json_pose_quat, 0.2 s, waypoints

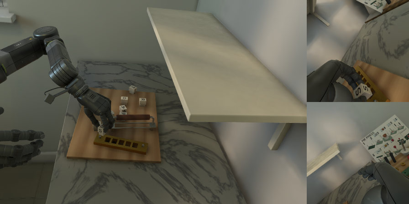R 371 -136 349, 52 78 -35, 83 -56 -1, 96, tips 15 -12 123, 21 106 124, 4 106 125, -13 107 122, -28 104 102. L 490 178 83, 26 3 -97, -86 46 -21, 17, tips 15 -31 124, 24 -64 125, 5 -63 126, -10 -43 56, -22 -42 51. Base. Camera 578 -512 691, 9 82 -57, 99 -2 13
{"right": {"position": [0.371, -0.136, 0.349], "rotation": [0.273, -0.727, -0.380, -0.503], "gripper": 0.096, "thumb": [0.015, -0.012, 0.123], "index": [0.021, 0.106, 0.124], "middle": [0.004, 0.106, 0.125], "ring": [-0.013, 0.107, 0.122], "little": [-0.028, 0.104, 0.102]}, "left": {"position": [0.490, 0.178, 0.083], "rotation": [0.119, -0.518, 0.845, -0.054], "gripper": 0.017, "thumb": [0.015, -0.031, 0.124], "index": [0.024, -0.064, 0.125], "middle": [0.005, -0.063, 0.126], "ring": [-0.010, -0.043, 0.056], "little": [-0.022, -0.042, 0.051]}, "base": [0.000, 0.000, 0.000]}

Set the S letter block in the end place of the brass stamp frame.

{"right": {"position": [0.370, -0.136, 0.349], "rotation": [0.272, -0.727, -0.380, -0.503]}, "left": {"position": [0.494, 0.177, 0.079], "rotation": [0.120, -0.541, 0.831, -0.050], "gripper": 0.003, "thumb": [0.017, -0.049, 0.118], "index": [0.022, -0.055, 0.122], "middle": [0.006, -0.053, 0.121], "ring": [-0.010, -0.042, 0.056], "little": [-0.022, -0.042, 0.052]}}
